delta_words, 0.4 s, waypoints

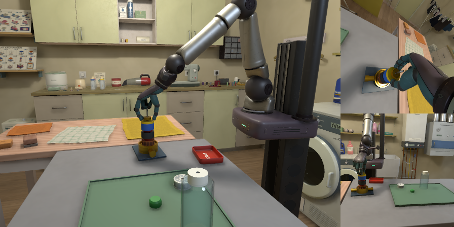R -92 212 868, 1 100 0, -99 1 12, 36, tips 15 21 124, 24 72 125, 6 72 125, -10 40 66, -22 39 60. Base. Camera 1187, 0 22 97, 100 0 0

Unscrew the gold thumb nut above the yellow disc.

R left 1 up 2 tipaway 1 cw 50 tipleft 1t500499500i500500500m500501501r500500499l500500500 B500500500
